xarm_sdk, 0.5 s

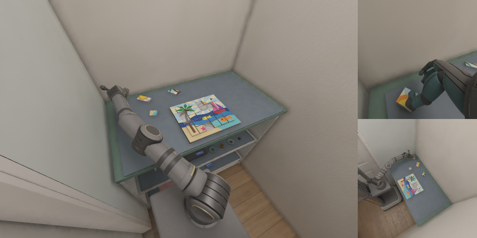R 756 184 67, 49 40 -78, 63 -78 0, 30, tips 13 10 91, 13 68 92, 6 36 62. Base. Camera 12 126 584, 61 -28 -74, -41 -91 0
arm.set_servo_cartesian([755.5, 184.2, 67.1, -179.8, -39.1, 38.6])
arm.set_gripper_position(312)
arm.move_thumb(12.6, 10.2, 90.7)
arm.move_index(12.8, 68.2, 91.5)
arm.move_middle(5.5, 36.5, 61.8)
base.move(0.0, 0.0, 0.0)

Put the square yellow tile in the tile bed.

arm.set_servo_cartesian([755.5, 183.7, 67.2, -180.0, -39.0, 38.7])
arm.set_gripper_position(309)
arm.move_thumb(12.8, 10.5, 90.7)
arm.move_index(12.4, 68.3, 91.5)
arm.move_middle(5.5, 36.5, 61.9)
base.move(2.0, 28.0, 0.0)
